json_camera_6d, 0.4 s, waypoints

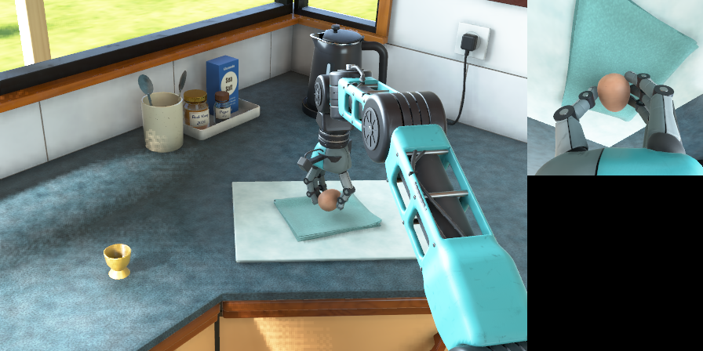R 133 46 1331, -2 88 47, -73 -33 59, 38, tips 0 -28 122, 19 19 123, 0 25 123, -19 20 123. Camera 715, 2 -88 -47
{"arm": {"position": [0.133, 0.046, 1.331], "rotation": [-0.681, 0.327, -0.656, -0.732, -0.333, 0.594], "gripper": 0.038, "thumb": [0.000, -0.028, 0.122], "index": [0.019, 0.019, 0.123], "middle": [0.000, 0.025, 0.123], "ring": [-0.019, 0.020, 0.123]}}

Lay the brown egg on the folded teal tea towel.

{"arm": {"position": [0.133, 0.054, 1.335], "rotation": [-0.680, 0.327, -0.656, -0.732, -0.332, 0.594], "gripper": 0.023, "thumb": [0.000, -0.021, 0.120], "index": [0.019, 0.016, 0.122], "middle": [0.000, 0.021, 0.122], "ring": [-0.019, 0.015, 0.122]}}
